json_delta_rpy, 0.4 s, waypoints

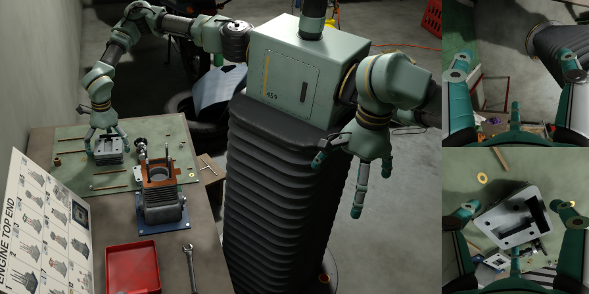R 343 -519 49, 0 0 -100, -98 19 0, 126, tips 0 -71 146, 61 36 147, -62 35 147. L 339 300 387, 0 0 -100, 0 -100 0, 142, tips 0 82 147, 71 -41 147, -71 -41 147. Base. Camera 993 471 971, -61 -47 -63, -63 77 3

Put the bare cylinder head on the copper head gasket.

{"right": {"position": {"x": -0.5, "y": -0.3, "z": -8.3}, "rotation": {"roll": 0.0, "pitch": -0.1, "yaw": 0.0}, "thumb": {"thumb_x": 0.0, "thumb_y": 2.9, "thumb_z": 0.0}, "index": {"index_x": -1.4, "index_y": -0.9, "index_z": 0.0}, "middle": {"middle_x": 2.1, "middle_y": -1.0, "middle_z": 0.0}}, "left": {"position": {"x": 0.0, "y": -0.1, "z": 0.0}, "rotation": {"roll": -0.1, "pitch": 0.0, "yaw": 0.0}}}
